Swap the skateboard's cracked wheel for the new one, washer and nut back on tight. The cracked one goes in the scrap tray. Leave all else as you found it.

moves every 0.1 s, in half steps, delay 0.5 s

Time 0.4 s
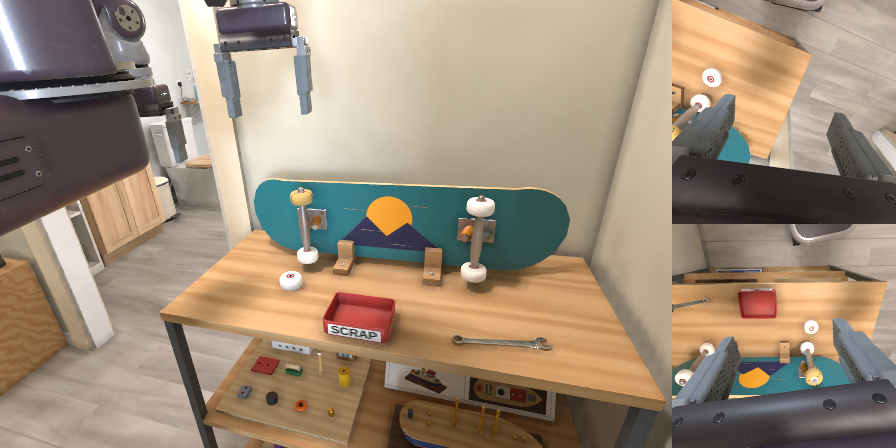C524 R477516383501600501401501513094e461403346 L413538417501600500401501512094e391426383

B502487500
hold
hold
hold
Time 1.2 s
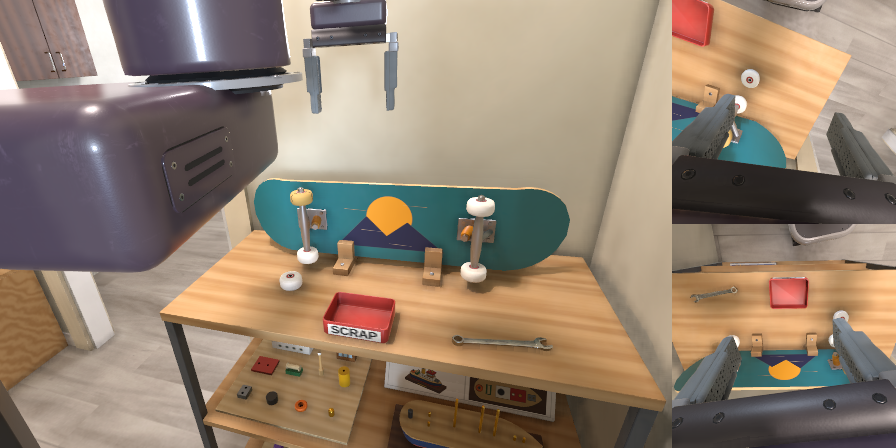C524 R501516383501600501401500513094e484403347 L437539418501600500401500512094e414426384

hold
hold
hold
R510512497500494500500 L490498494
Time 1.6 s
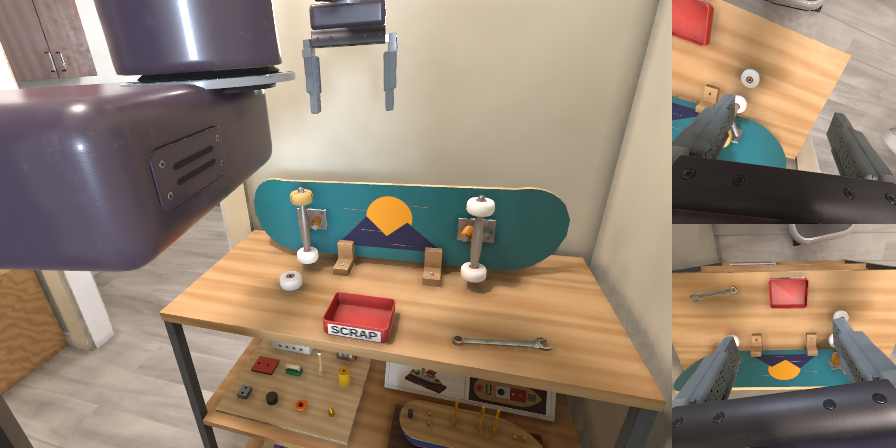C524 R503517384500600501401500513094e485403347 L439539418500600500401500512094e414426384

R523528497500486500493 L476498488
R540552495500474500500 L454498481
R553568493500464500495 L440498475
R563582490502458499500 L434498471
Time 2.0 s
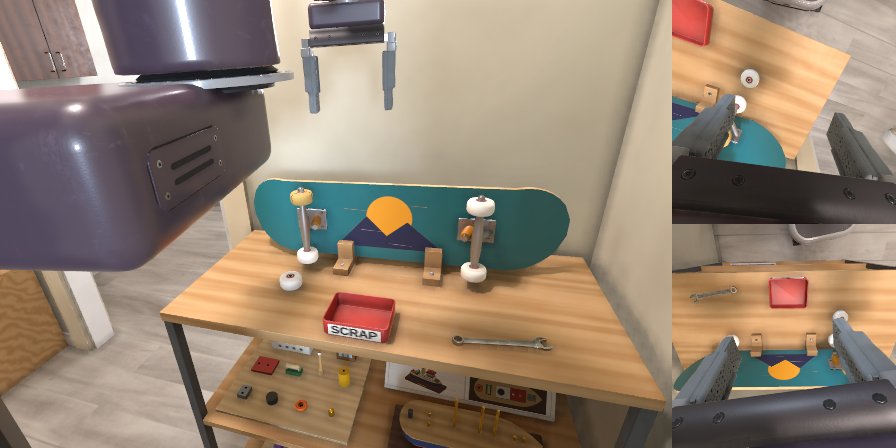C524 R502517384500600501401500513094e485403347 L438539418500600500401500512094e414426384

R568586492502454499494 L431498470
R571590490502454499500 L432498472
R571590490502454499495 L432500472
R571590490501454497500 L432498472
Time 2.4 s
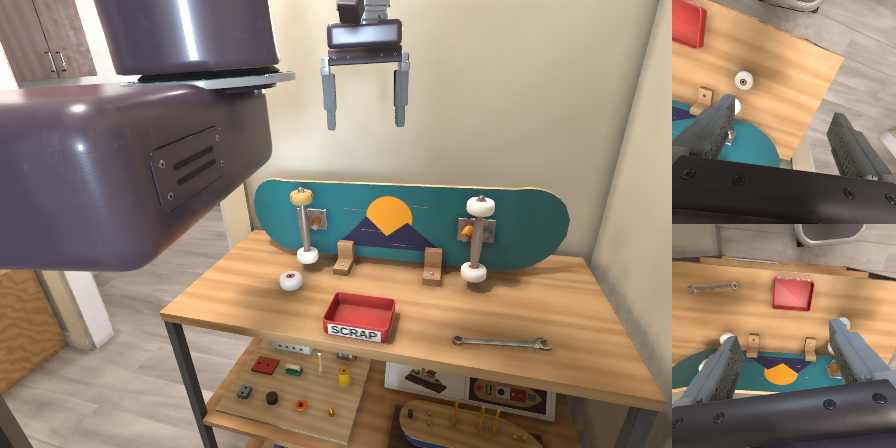C524 R510527383499600500400499496082e493409355 L430539415500600500401500512094e410423383

R570588491503454496494 L431498470
R570588491503454496500 L431498470
R570590491501454497495 L434500471
R572590492501454497500 L448498477
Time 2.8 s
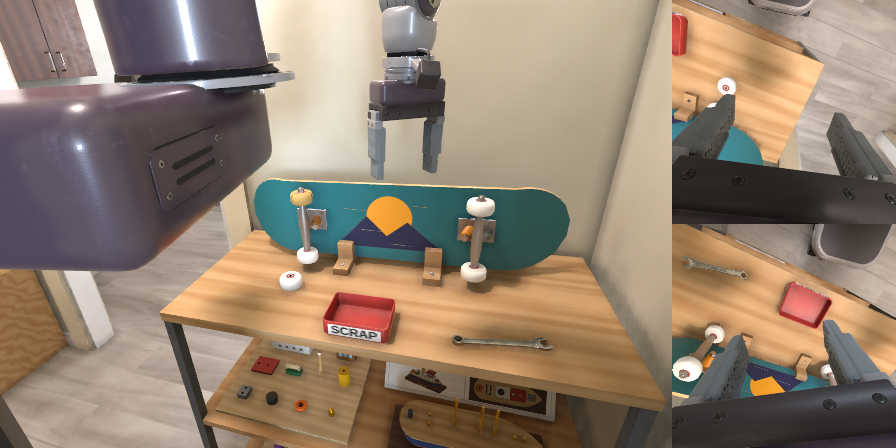C524 R525546382498600500407498464071e510423364 L417539409501600500401501512094e402419381

R572590492503454496494 L463500485
R572590492503454496500 L480498492
R572590492501454497495
R573590494501454497500
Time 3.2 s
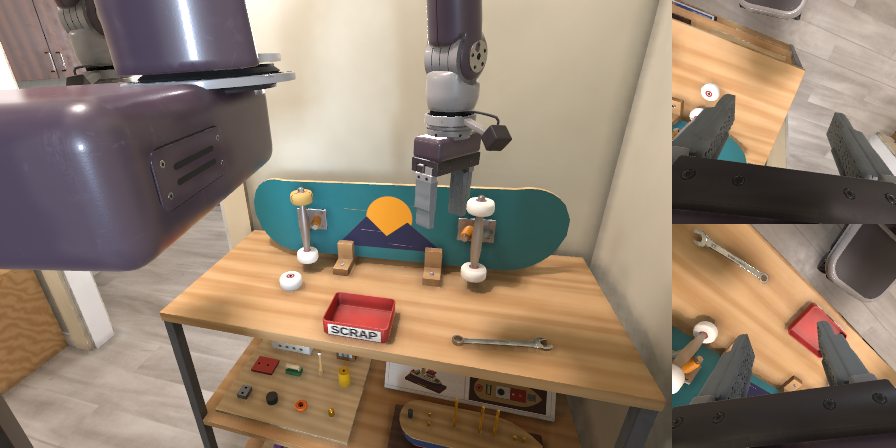C524 R540565380498600500423499436060e524441366 L403539404501600501401501512094e394416379

R571588493503454496495 L497500499
R568584492503456496500
R563578492501460497500
R549560495501468497500
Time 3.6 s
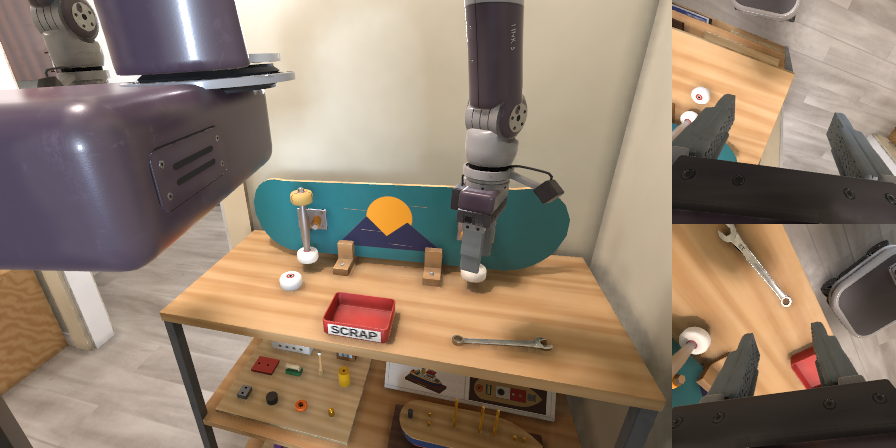C524 R555584379498600500448499414049e535462365 L398538402500600500401500512094e392416379

R532538497503478496500
R517516498503488496500
R506504499501496497497
R500498500501500497497
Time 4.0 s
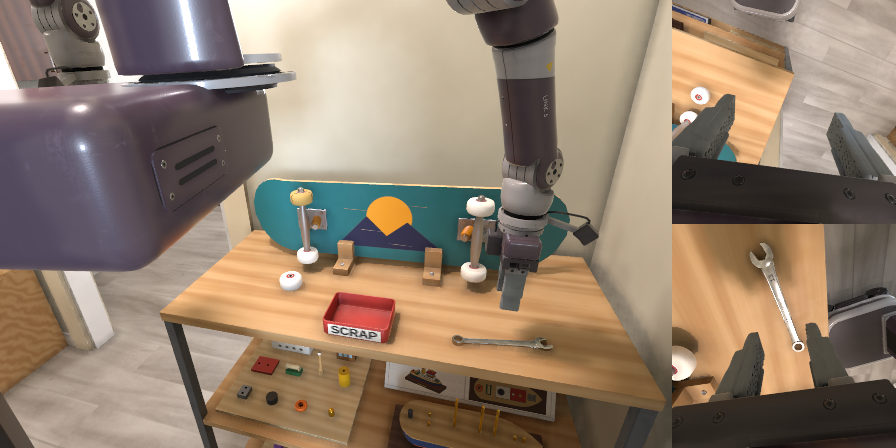C524 R569602378498600500477499403044e540485361 L398539402500600500401500512094e392416379

hold
hold
hold
hold
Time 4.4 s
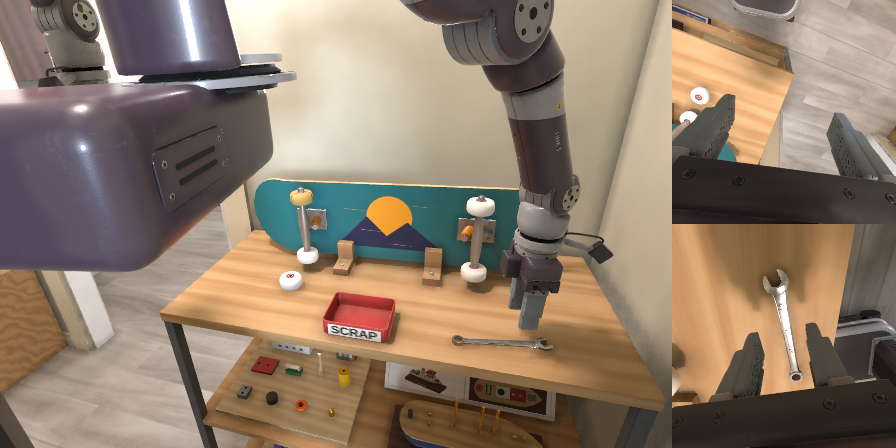C524 R574608377499600500488500401041e541492359 L398539402500600500401500512094e392416379

L496498497
R498494496 L495498496
L495498496
hold
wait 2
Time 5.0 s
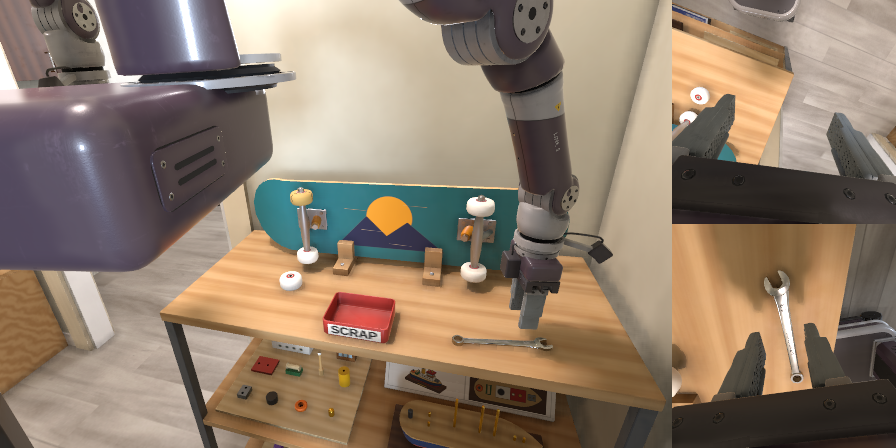C524 R574608378499600500487500401041e541492359 L398539402500600500401500512094e392416379

R496508500
R493522499500500500493
R490540498
R487550497
R488550499
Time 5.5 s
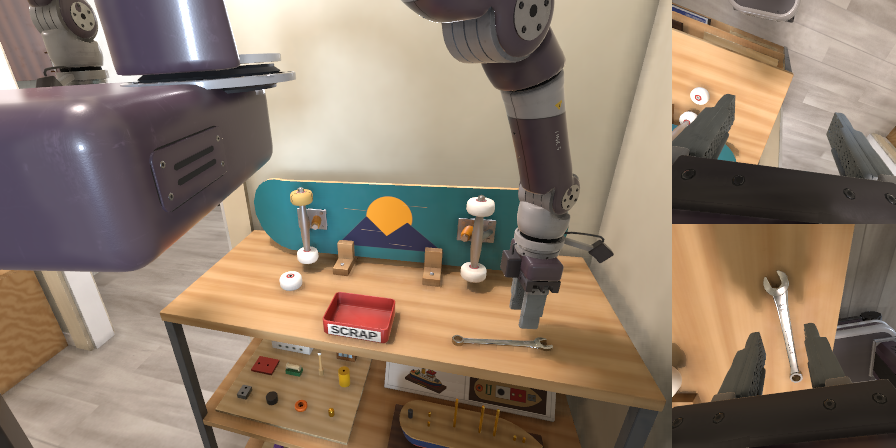C524 R574608377499600500487500401041e541492359 L398538402500600500401500512094e392416379

R493542499
R495528498
R496518497500500500497
R500510500499500498497
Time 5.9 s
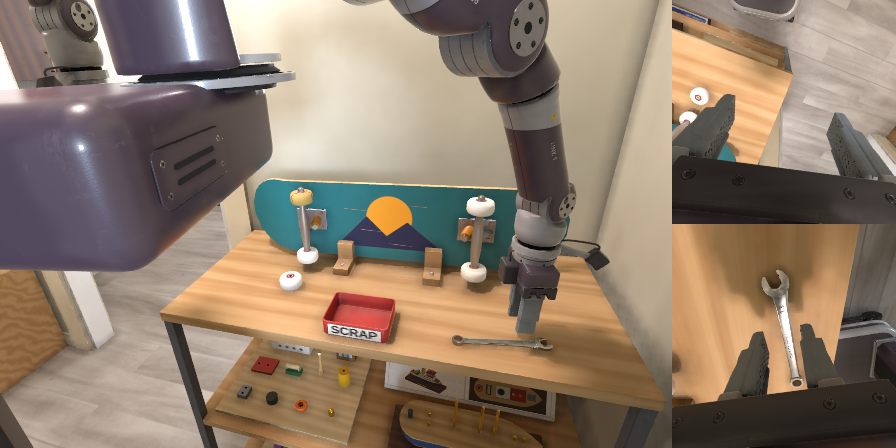C524 R573614377499600500487500401034e539500359 L398538402500600500401500512094e392416379

R497508499
hold
hold
hold
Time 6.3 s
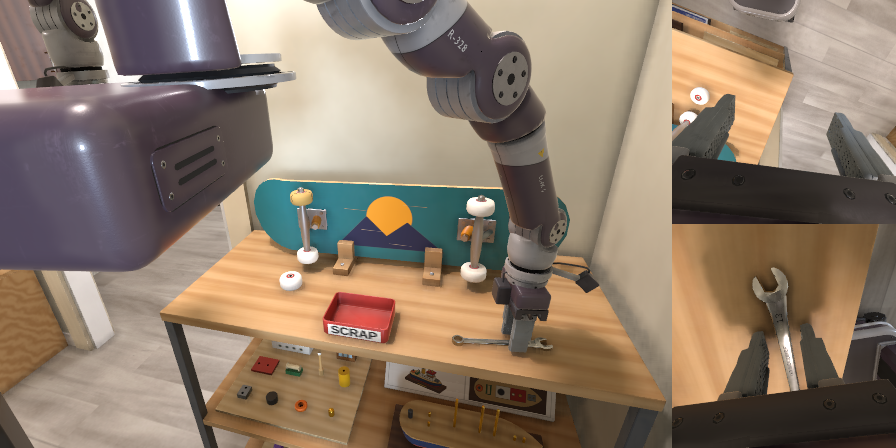C524 R572622377499600500487500401034e536509358 L398538402500600500401500512094e392416379

hold
hold
R497500499
R497498499501500502469
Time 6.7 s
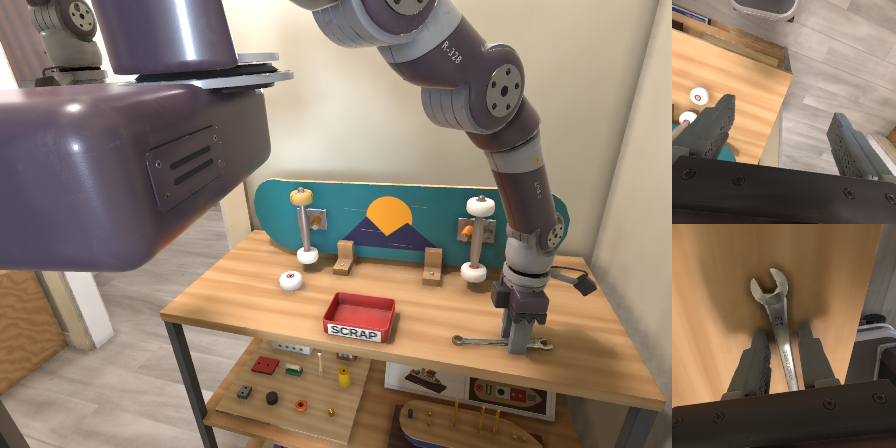C524 R572623377500600500487500401031e536510358 L398538401500600500401500512094e392416379

R497496499
hold
hold
hold
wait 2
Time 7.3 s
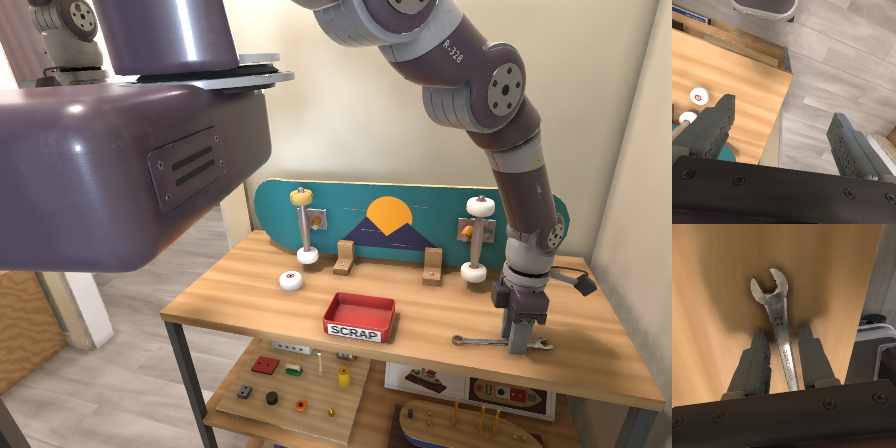C524 R572623377499600500487500401015e536509358 L398538402500600500401500512094e392416379

R497482499
R491466505
R467452519500498500500
R439448531
R421446543
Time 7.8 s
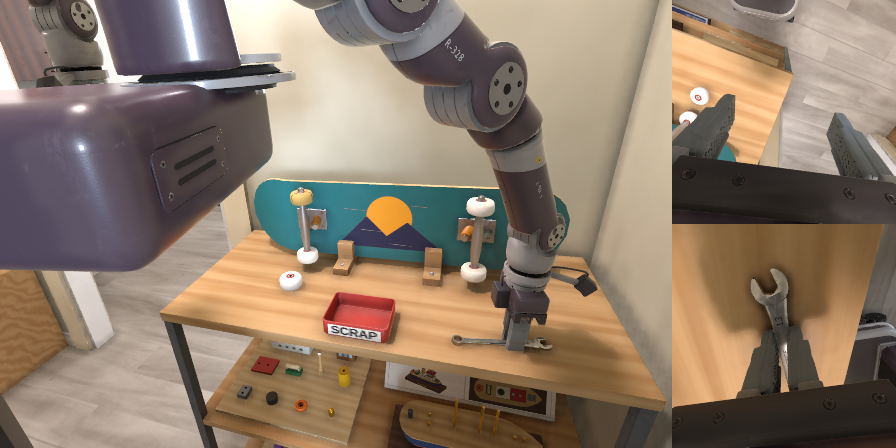C524 R572623377499600500487500401014e536509358 L398538402500600500401500512094e392416379

R410450548498498501500
R407454550
R405454551501498502500
R407454550501498502500
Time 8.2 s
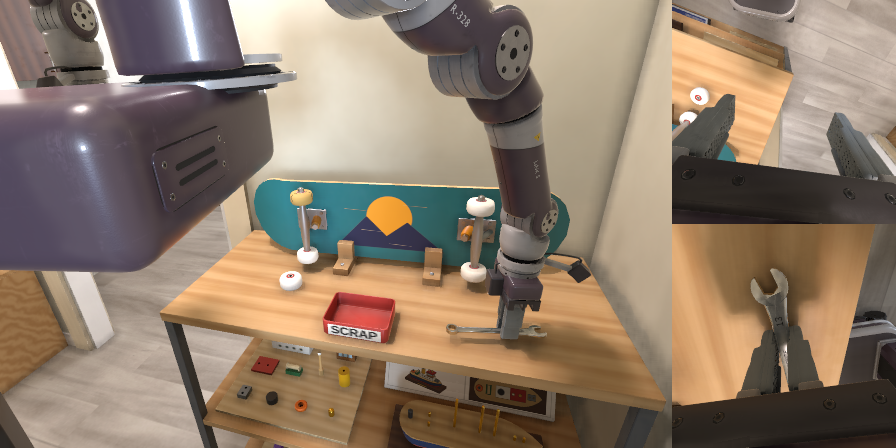C524 R566615381500600500488500401014e537497363 L398538402500600500401500512094e392416379

R407454550
R407454552499498503500
R407454552
R407454552499498503500
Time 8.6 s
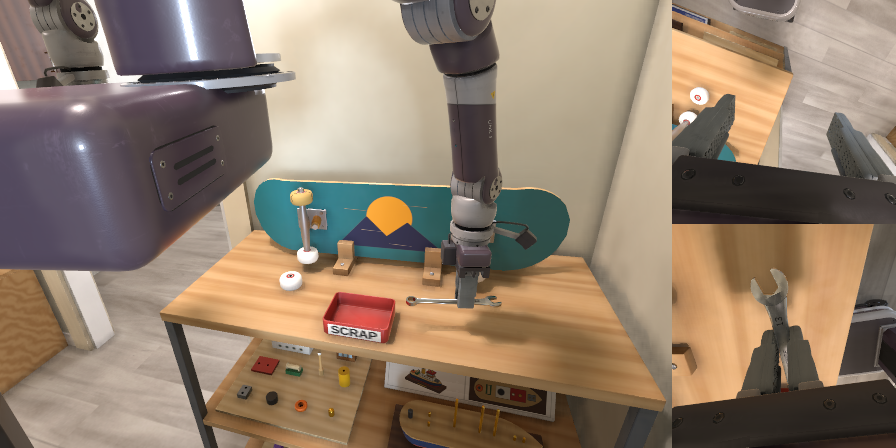C524 R547605392500600500489500401014e529483375 L398539402500600500401500512094e392416379

R407454552501498502500
R407454552501498502500
R407454552
R407454552500498500500
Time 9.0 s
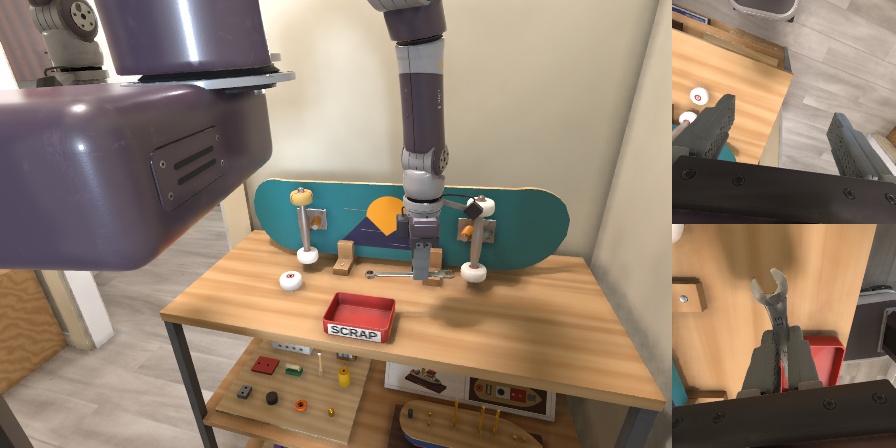C524 R528596403500600500491500400014e516472385 L398538402500600500401500512094e392416379

R407454552
R407454552499498503500
R407454552499498503500
R408456554
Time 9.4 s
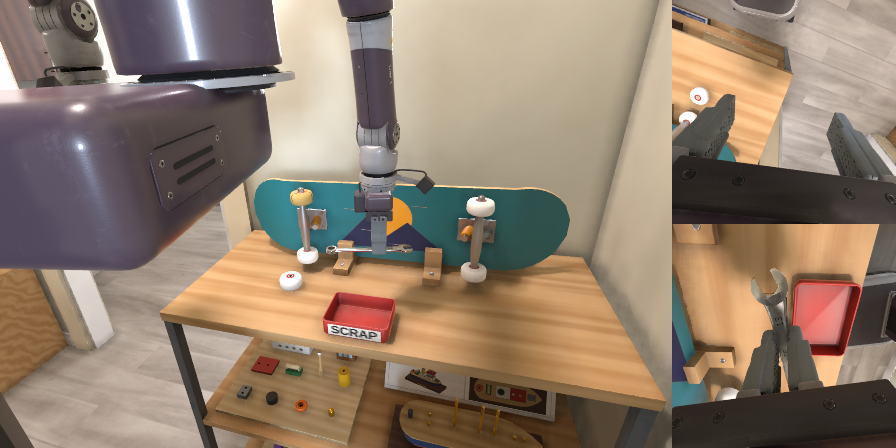C524 R509587414500600500492500400014e501464392 L398538402500600500401500512094e392416379

R408454554501498502500
R408454554501498502500
R409454551500498500500
R415458548500498500500
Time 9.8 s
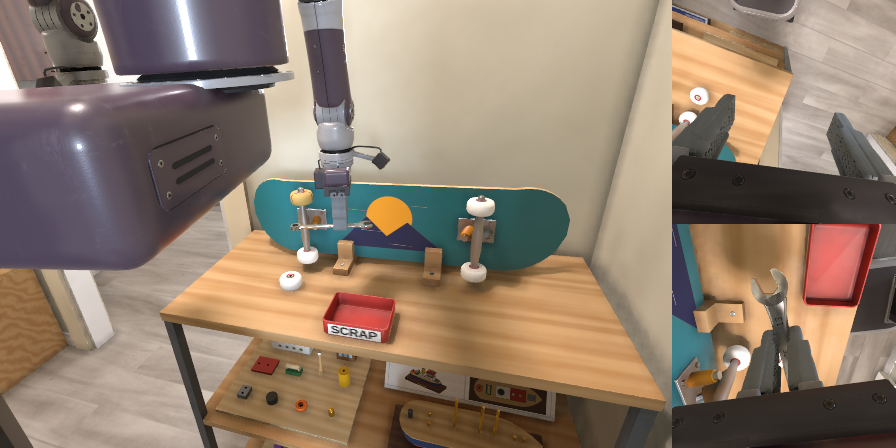C524 R490578425500600500493500400014e486457396 L398539402500600500401500512094e392416379

R423462544
R441470535501498502500
R458478524
R479488511
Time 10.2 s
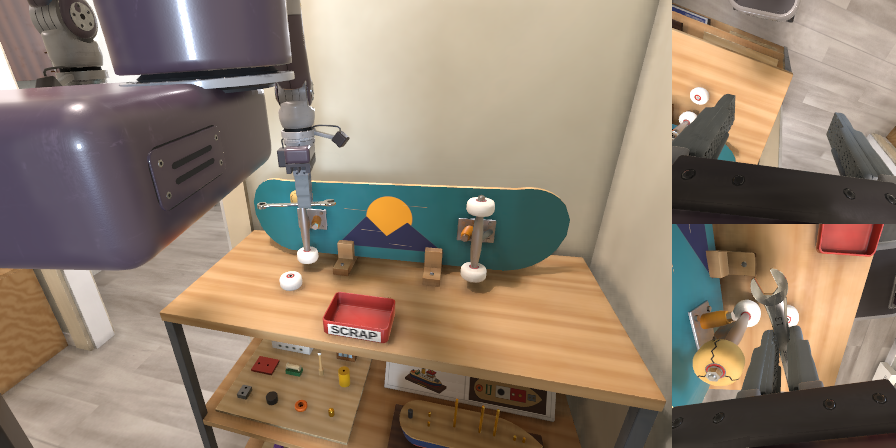C524 R472569436500600500495500400014e472453397 L398539402500600500401500512094e392416379

hold
R499498498
hold
R499498498
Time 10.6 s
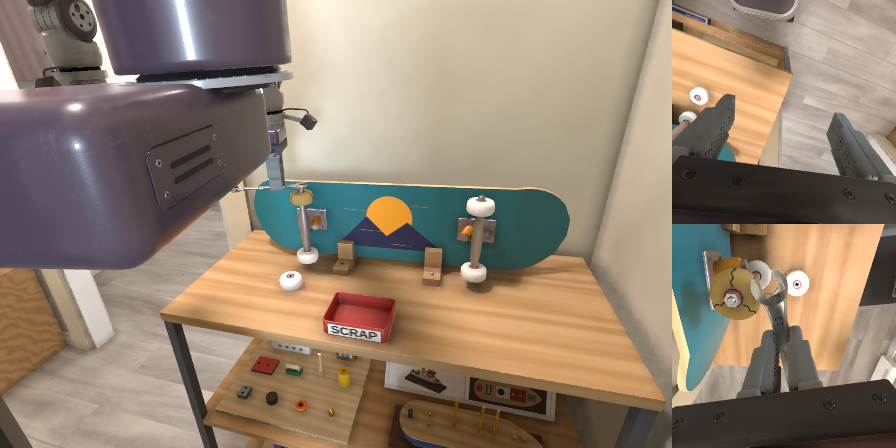C524 R459562443500600500496500400014e464453397 L398539402500600500401500512094e392416379

R495502507
R487508518
R479514529
R476516532500498500500
R483520524
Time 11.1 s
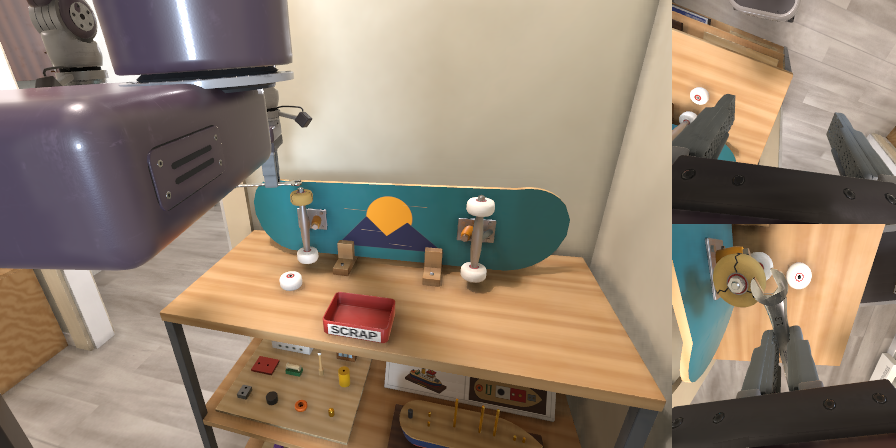C524 R457562444499600500496500400014e464453397 L398538402500600500401500512094e392416379

R495522512
R506516504
R514506502
R516502501
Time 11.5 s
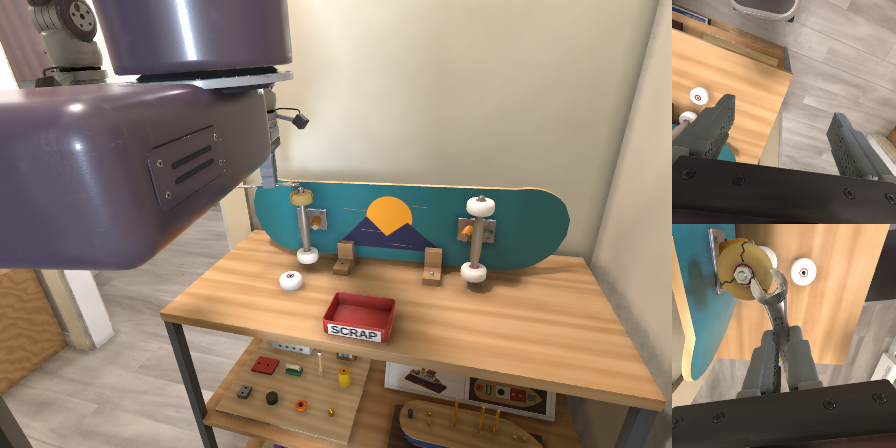C524 R454564449499600499496499400014e462460400 L398538402500600500401500512094e392416379

R513500500
R509498500
hold
hold
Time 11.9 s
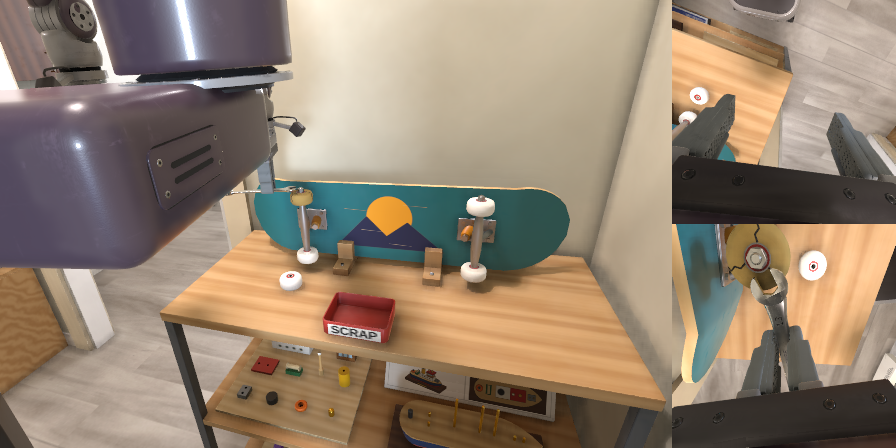C524 R454568452499600499497499400014e462465401 L398539402500600500401500512094e392416379

hold
hold
hold
R501498497
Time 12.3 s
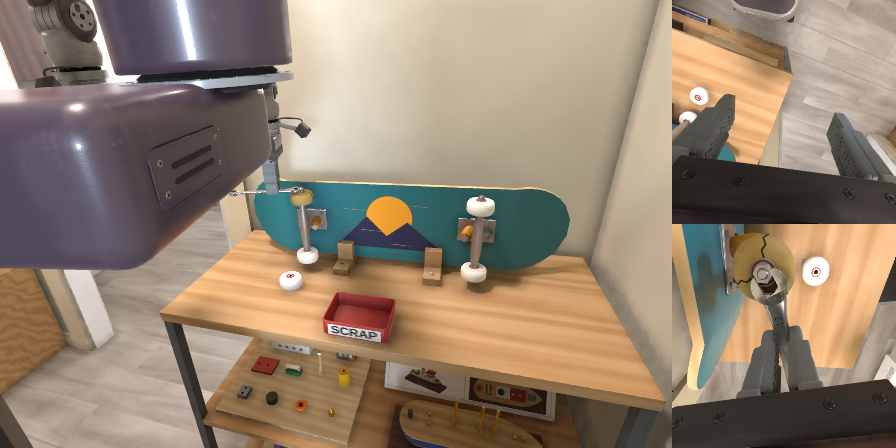C524 R456569452499600499497499400014e463465401 L398539402500600500401500512094e392416379

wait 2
R509498500
R518498500502498499500
R515498494502488499500
R506496486500476500500
R506498481499468498500
R507498478499462498500 L501498497
R507498478497462499500
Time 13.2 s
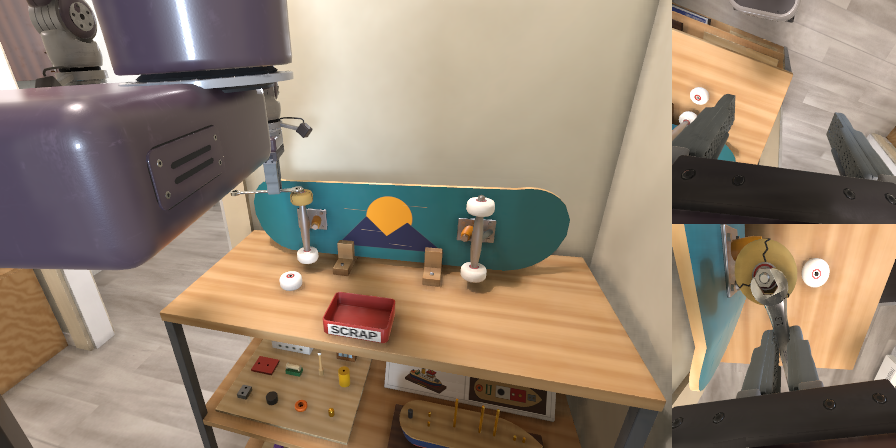C524 R458569452500600500497500400014e464465401 L398539402500600500401500512094e392416379

R509498478497462499500
R510498479497462499500
R510498479499464498500
R511498481499466498500
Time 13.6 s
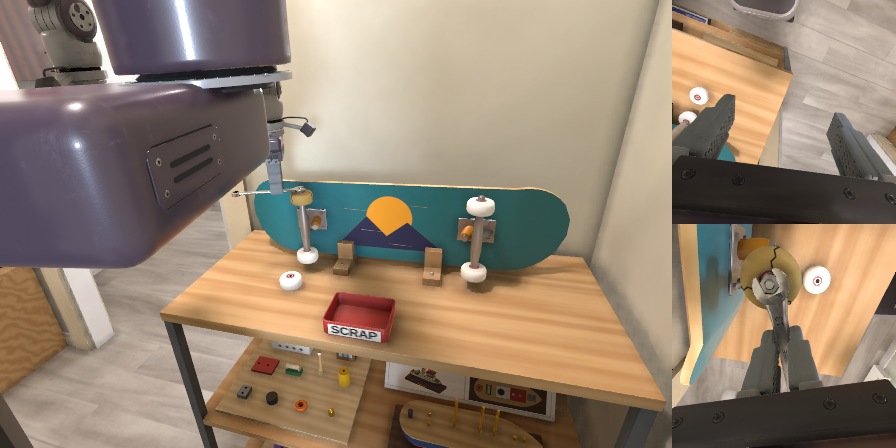C524 R458569450499600501515501401014e465463400 L397539402500600500401500512094e392416379

R511498483499466498500
R512498485499466498500
R512498487500470500500
R509498491500482500500
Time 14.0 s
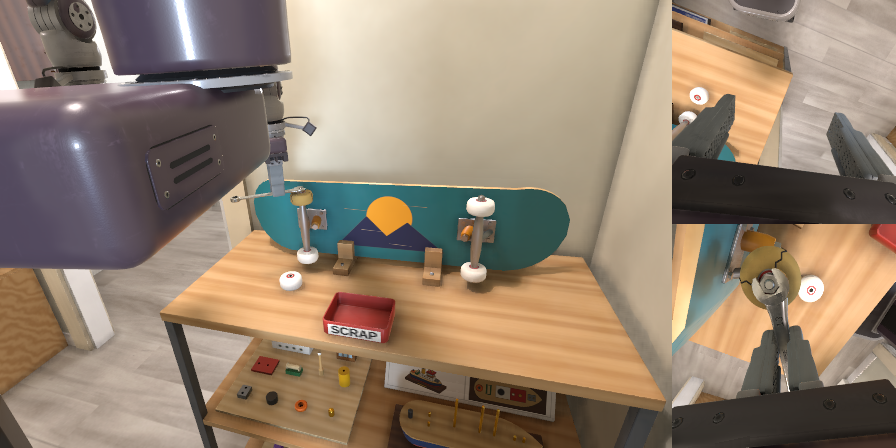C524 R459569447499600500539501408014e465460399 L397539402500600500401500512094e392416379

hold
hold
hold
R497498495500504500500
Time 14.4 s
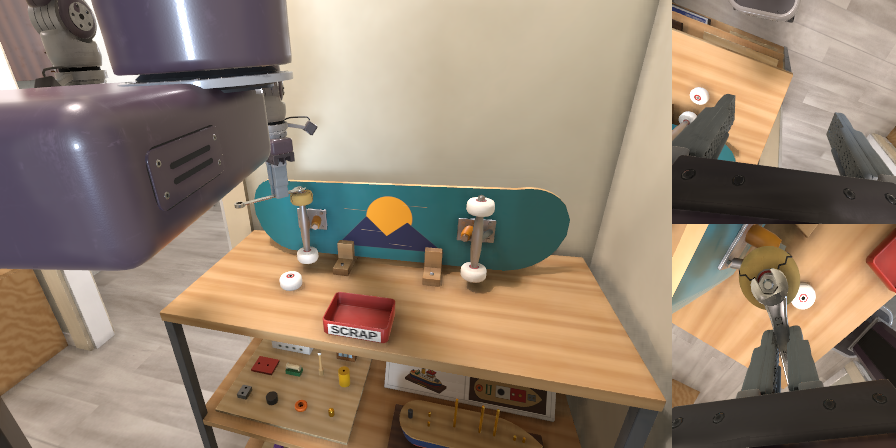C524 R461569444499600500560501420014e466459399 L398538402500600500401500512094e392416379

R493498490500508500500
R486496480
R484494472
R498488465499504498500
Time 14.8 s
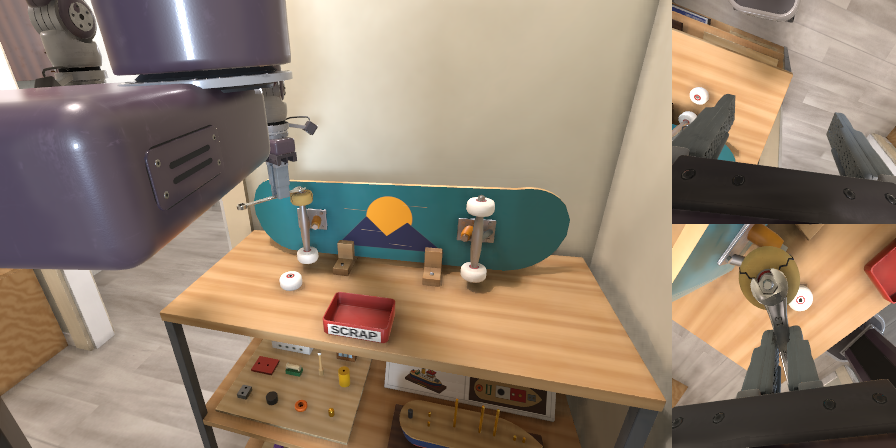C524 R461569444500600500562500421014e466458399 L397539402500600500401500512094e392416379

R519484459500508500500
R551502456498512501500
R576526452498514501500
R591540449500516500500
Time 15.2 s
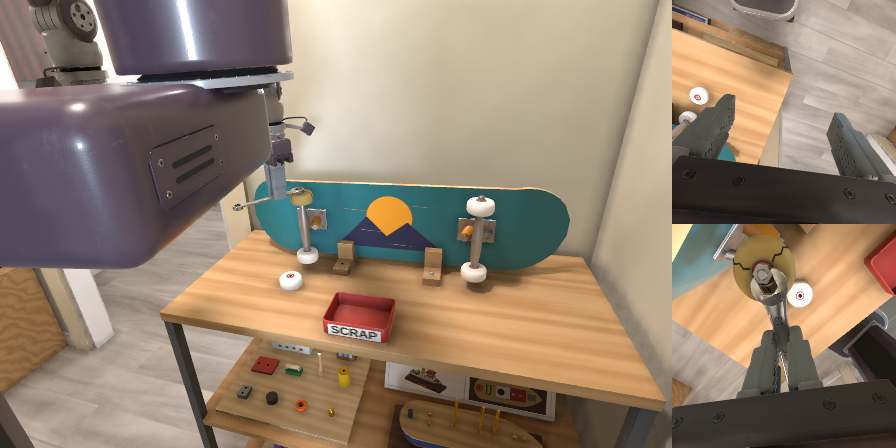C524 R459568441500600500559500419014e464456398 L398539402500600500401500512094e392416379

R593540450500516500500
R593540448499518498500
R590540447499518498500
R590540447501518497500
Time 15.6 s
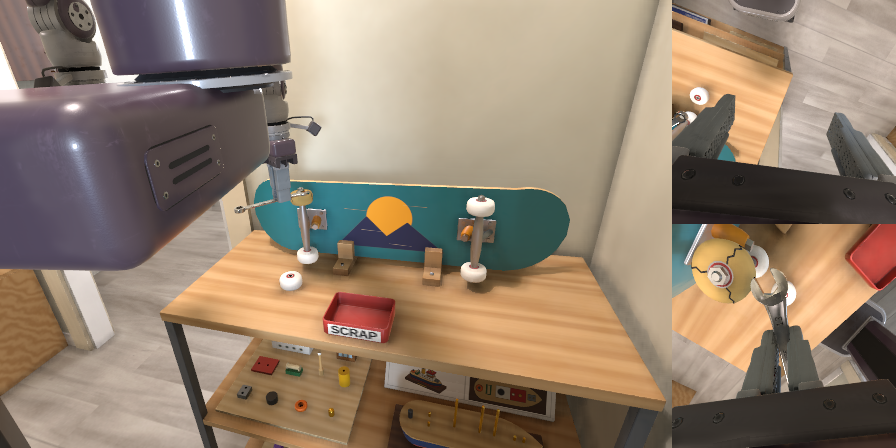C524 R468570432499600500553500415014e470453396 L398538402500600500401500512094e392416379

R591540449502516499500
R591540449500516500500
R593540450499518498500
R592540451499518498500
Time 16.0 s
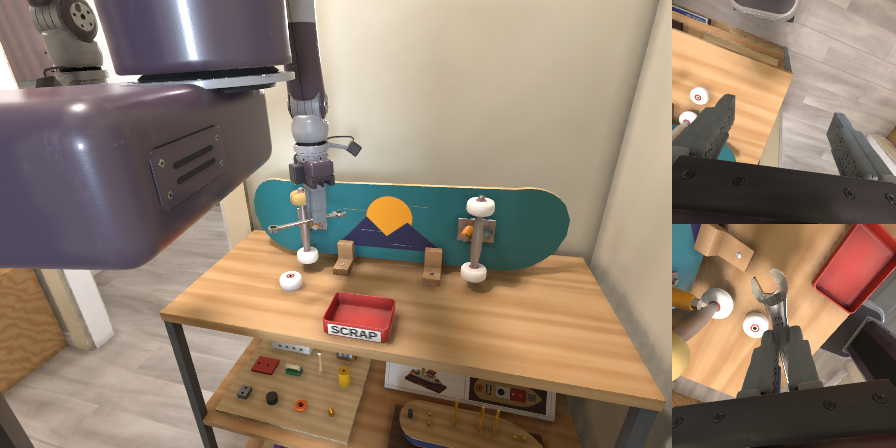C524 R487579422499600500541500409014e484457395 L398538402500600500401500512094e392416379

R591542449501518497500
R591540449501518497500
R591540449501516497500
R592540451499516498500
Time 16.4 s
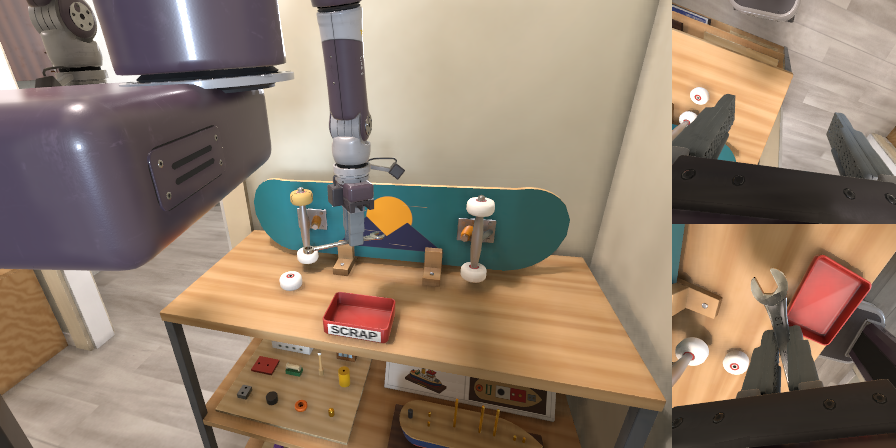C524 R507587412499600500530500405014e500464392 L398538402500600500401500512094e392416379

R592540451499518498500
R592540451501518497500
R592540451501516497500
R592540451501516497500
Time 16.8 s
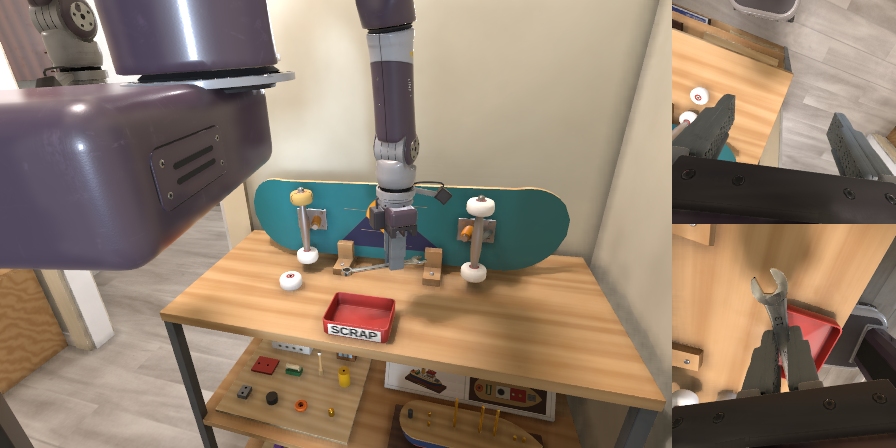C524 R526596402499600500518500402014e515472385 L398538402500600500401500512094e392416379

R592540451499518498500
R590540452499518498500
R588540453499516498500
R574542460501514497500
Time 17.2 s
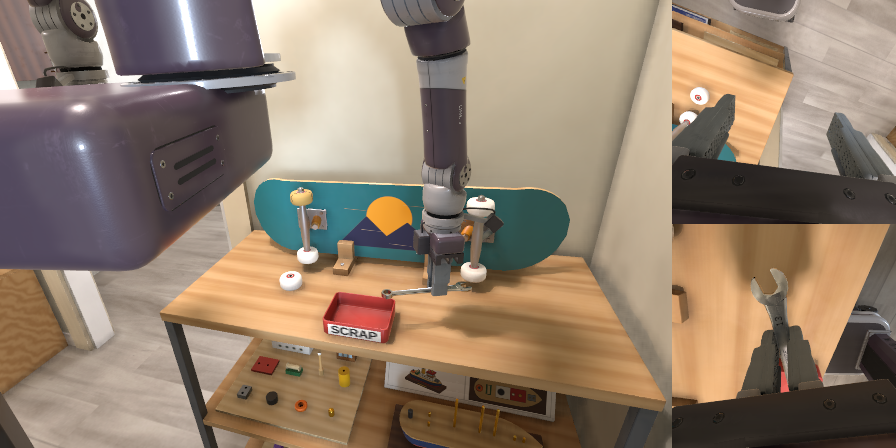C524 R545605391499600500505500400014e528483375 L398538402500600500401500512094e392416379

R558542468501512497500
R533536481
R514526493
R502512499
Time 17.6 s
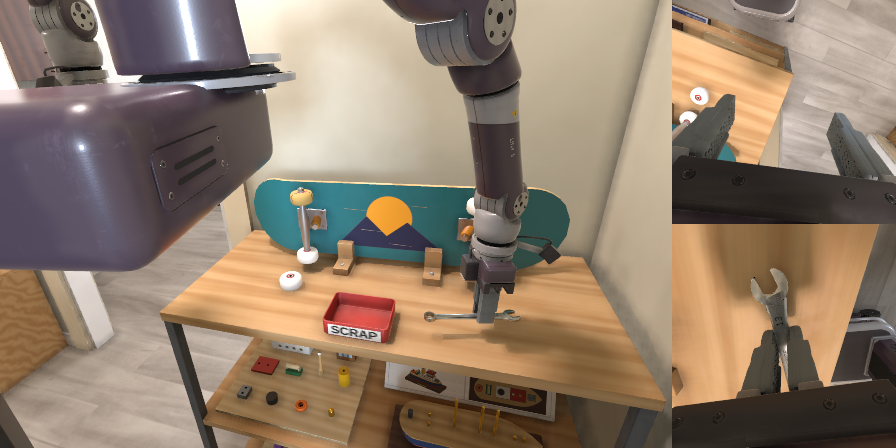C524 R564614381499600500493500400014e536496363 L398538402500600500401500512094e392416379

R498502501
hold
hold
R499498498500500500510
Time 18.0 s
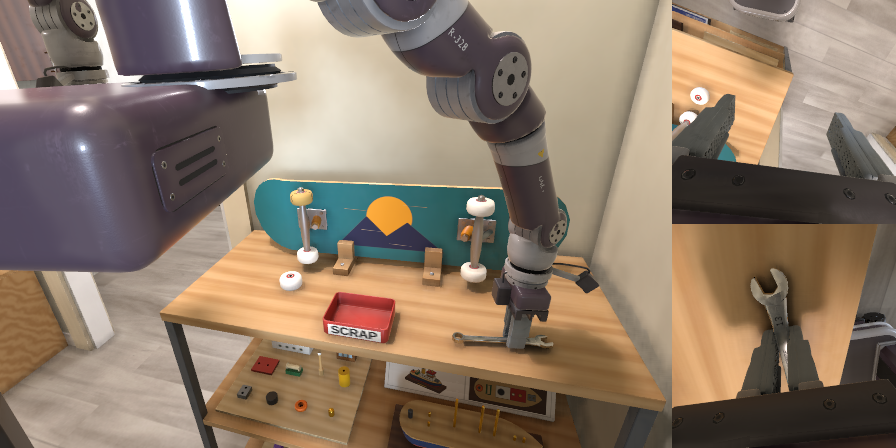C524 R572622377499600500488500401013e536509357 L398538402500600500401500512094e392416379

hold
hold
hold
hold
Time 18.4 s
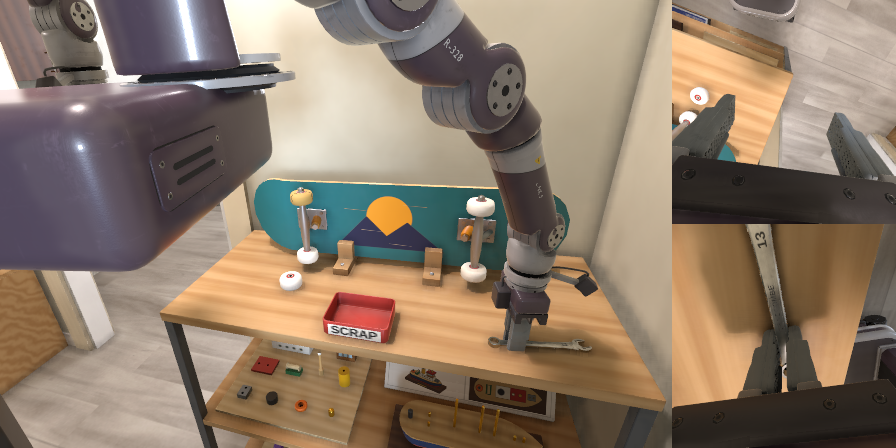C524 R572623377500600500488500401012e536510357 L398538402500600500401500512094e392416379

hold
R497482499
R493466504500506500500
R468450521500528500500
R442444541500550500500
R424442554500566500500
R414448560498576501500
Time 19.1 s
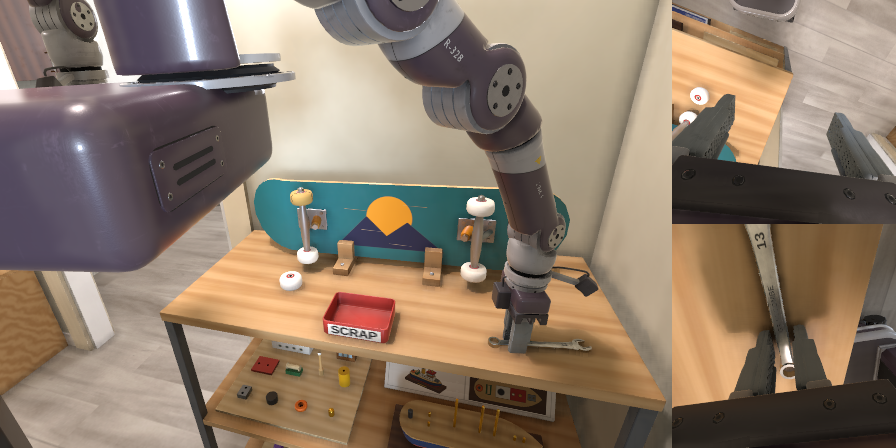C524 R572623377500600500488500401022e536508358 L398538402500600500401500512094e392416379

R409450564498580501500
R411452563498580501500e459440564
R411450563501580502500e452444560 Le501498502
R411450563501582502500
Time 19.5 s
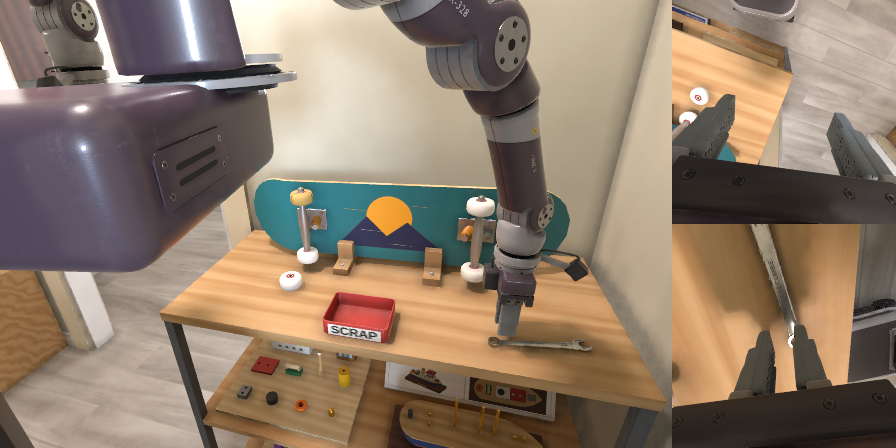C524 R565613383501600500464501407022e535493366 L398538402500600500401500512094e392416379

R411452563501582502500
R411452563498580501500
R409452564498580501500
R409452564501580502500
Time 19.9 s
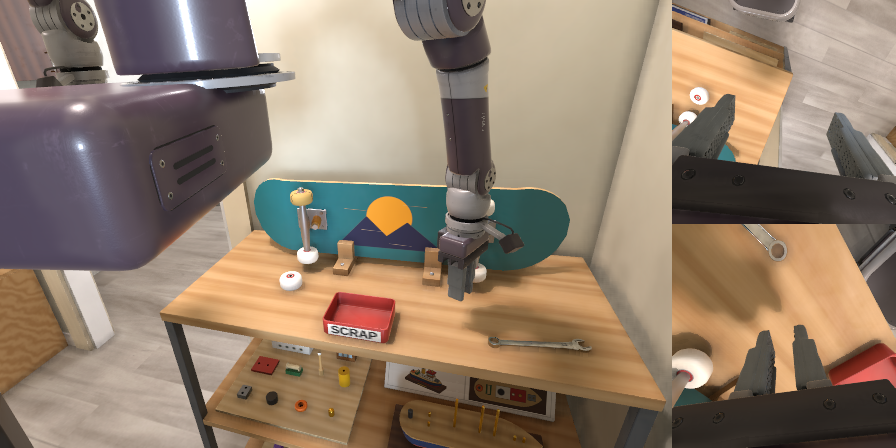C524 R547603396501600500420500440022e526480379 L398538402500600500401500512094e392415379

R412452565501580502500
R411450563501580502500
R412450565500580500500
R412452565500580500500
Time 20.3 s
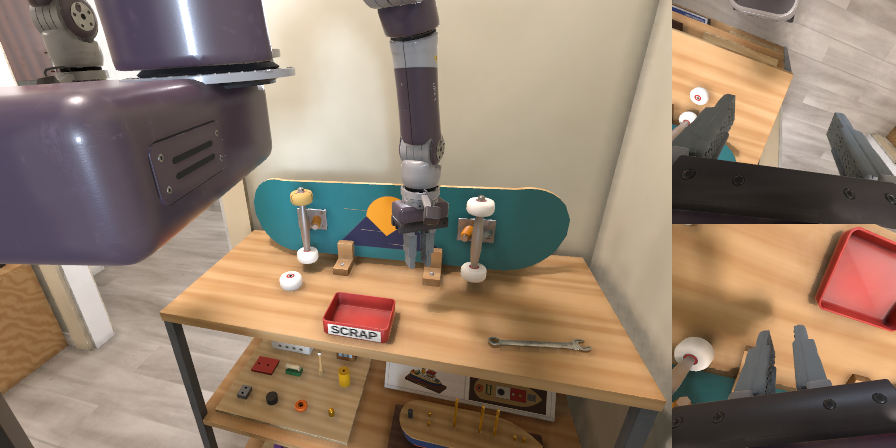C524 R529593410501600500400501495022e512470389 L398538402500600500401500512094e392415379

R410452566500580500500
R410452566501580502503
R412450565501580502500
R412452565501580502500
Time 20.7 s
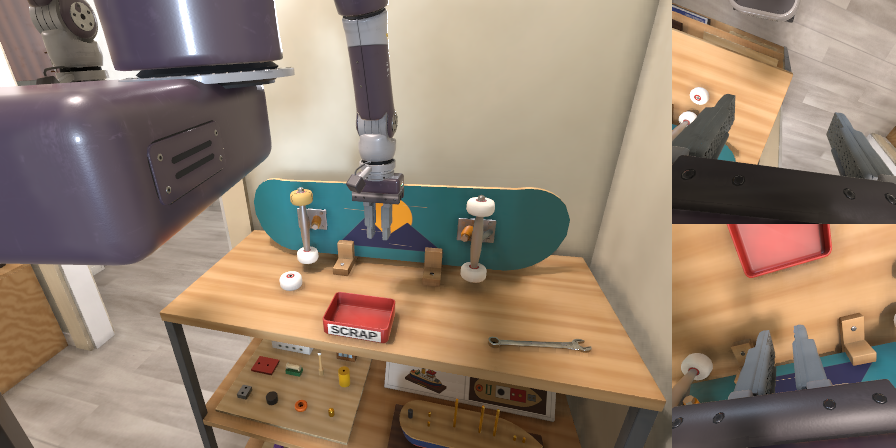C524 R510583424501600500413500550022e498463395 L398538402500600500401500512094e392415379

R416454561500576500500
R424460554500568500500
R441466543502552499500
R458476528503538501500
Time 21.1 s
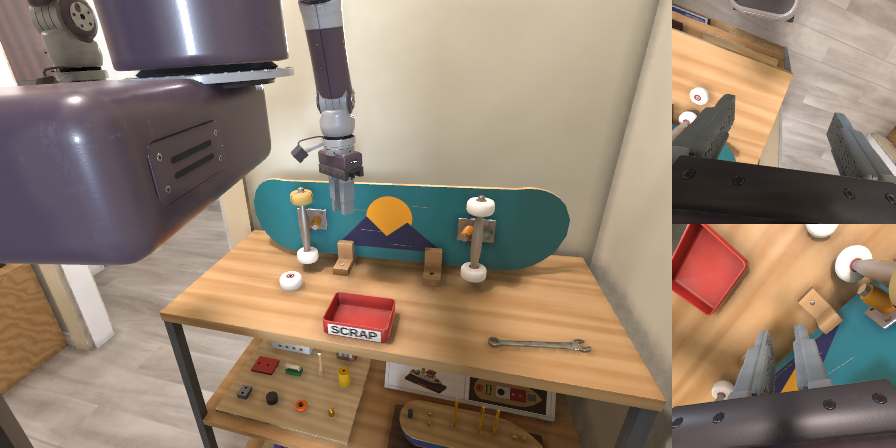C524 R492574437501600500454500589025e484459398 L398539402500600500401500512094e392415379

R479486515501520502500
hold
hold
hold
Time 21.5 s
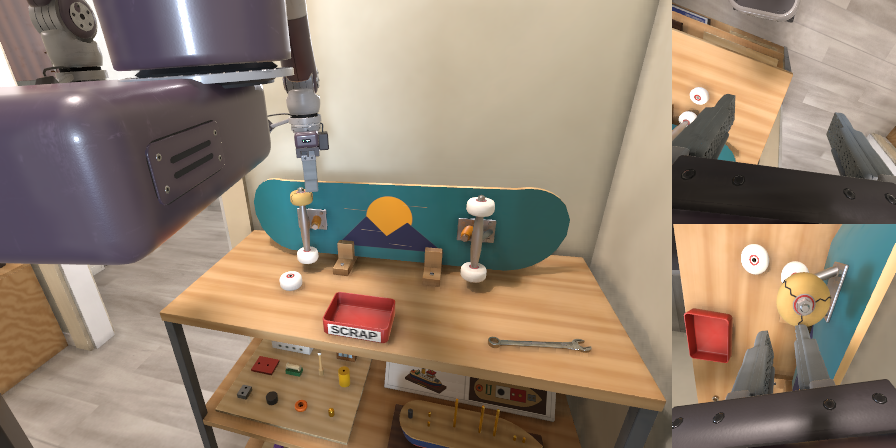C524 R476565450501600500504500600025e474459400 L398538402500600500401500512094e392415379

R501510497
R501522497502500499500
R501528497
R502526499
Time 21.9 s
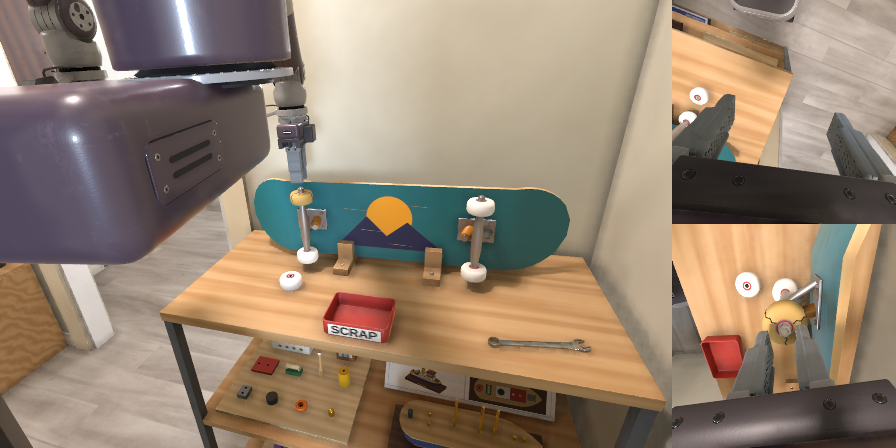C524 R472563453500600500517500599025e472460401 L398538402500600500401500512094e392415379

R501516497
hold
hold
hold
